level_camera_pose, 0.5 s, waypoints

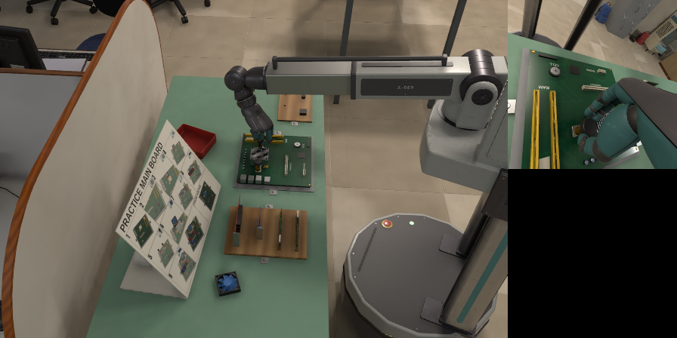R 22 1160 1303, -6 100 6, 72 8 -69, 27, tips 15 26 122, 24 69 123, 6 69 123, -8 31 78, -18 32 70. Base. Camera 1228, 0 71 71, 100 0 0
R505790576494600506572508431027t500500500i500500500m500500500r500500500l500500500 B500500500

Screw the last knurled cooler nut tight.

R505790576496600508554509416018t500503499i500490499m500498500r500500499
